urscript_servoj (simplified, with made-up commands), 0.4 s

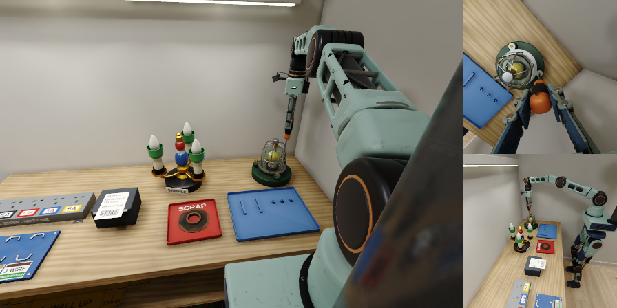R joints 15 68 2 29 -2 82 -75, 711 -175 240, 1 -1 -100, 88 -48 1, 31. Torso joints 455. Base. Camera -87 187 580, 85 -13 -51, -14 -99 2
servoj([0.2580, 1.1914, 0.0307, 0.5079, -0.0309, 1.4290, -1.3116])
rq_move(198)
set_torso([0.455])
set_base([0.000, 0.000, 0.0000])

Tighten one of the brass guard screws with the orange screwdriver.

servoj([0.2856, 1.1739, 0.1375, 0.5465, -0.1299, 1.4079, -2.1168])
rq_move(254)
set_base([0.000, 0.000, 0.0002])
